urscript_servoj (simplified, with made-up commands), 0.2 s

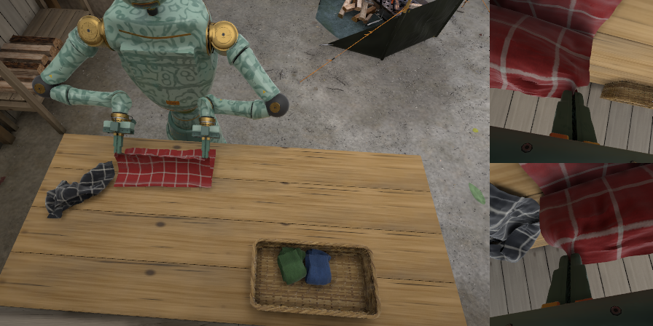R joints 51 54 -99 140 7 -107 131, 424 -190 900, 89 1 -46, -1 100 0, 2. L joints 62 48 -111 139 16 -118 142, 420 176 900, 88 0 -47, 0 100 0, 2. Torso joints 329. Base. Camera 988 364 1900, -48 -2 -88, -6 100 1
right: servoj([0.8987, 0.9339, -1.7307, 2.4368, 0.1211, -1.8686, 2.2828])
right: rq_move(251)
left: servoj([1.0822, 0.8320, -1.9353, 2.4336, 0.2780, -2.0597, 2.4867])
left: rq_move(251)
set_torso([0.329])
set_base([0.000, 0.000, 0.0000])

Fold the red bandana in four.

right: servoj([0.8937, 0.9316, -1.7254, 2.4333, 0.1270, -1.8821, 2.2866])
right: rq_move(253)
left: servoj([1.0783, 0.8332, -1.9306, 2.4330, 0.2835, -2.0710, 2.4884])
left: rq_move(252)
set_base([0.000, 0.000, 0.0001])
